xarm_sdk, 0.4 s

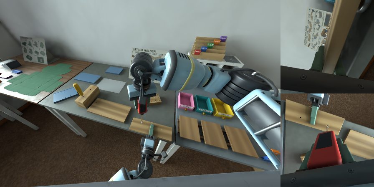R 464 -27 985, 0 -1 -100, -19 98 -1, 42. L 442 -91 794, 95 -30 1, 1 0 -100, 16. Base. Head -3 45. Camera 182 -4 1345, 71 -4 -70, -5 -100 0
right.set_servo_cartesian([464.1, -26.6, 985.0, -179.5, 0.0, -169.1])
right.set_gripper_position(323)
left.set_servo_cartesian([441.7, -90.7, 794.5, -89.2, 0.2, -107.5])
left.set_gripper_position(123)
base.move(0.0, 0.0, 0.0)
head.move(-3.0, 44.6)

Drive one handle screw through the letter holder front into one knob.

right.set_servo_cartesian([463.2, -27.3, 984.9, -179.8, 0.4, -169.1])
right.set_gripper_position(248)
left.set_servo_cartesian([441.1, -90.8, 794.5, -89.2, 0.3, -107.6])
left.set_gripper_position(0)
base.move(0.0, 0.2, 0.0)
